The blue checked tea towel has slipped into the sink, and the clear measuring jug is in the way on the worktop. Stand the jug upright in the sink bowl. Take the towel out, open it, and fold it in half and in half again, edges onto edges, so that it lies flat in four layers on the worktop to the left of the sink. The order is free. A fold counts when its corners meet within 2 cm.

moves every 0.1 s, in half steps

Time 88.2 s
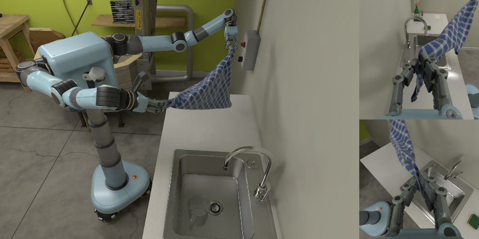C543 R483651427565555553566493426002e387648442 L567653549502543410400505500002e494663593

R503508496
hold
hold
hold
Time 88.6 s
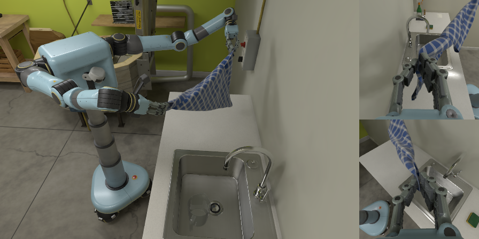C543 R484652426565556551566492425002e387648442 L567653549503544410400505499002e494663593

hold
hold
hold
hold
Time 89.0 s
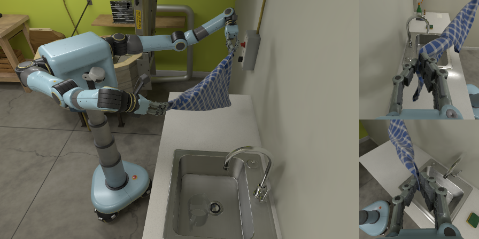C543 R484652426565556552566493425002e387648442 L567653549503544410400505499002e494663593

hold
hold
hold
hold
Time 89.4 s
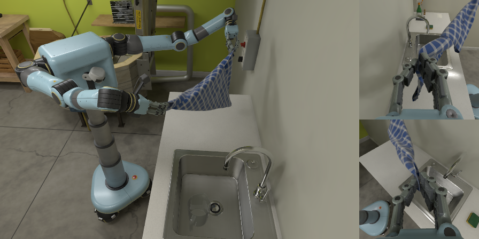C543 R484652426565556552566492425002e387648442 L567653549503544410400505499002e494663593

hold
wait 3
R492524503504500499500 L495478495498498500500
R485548508508500497500 L490458486496498501500
R480566509511500494500 L485446478496500501500
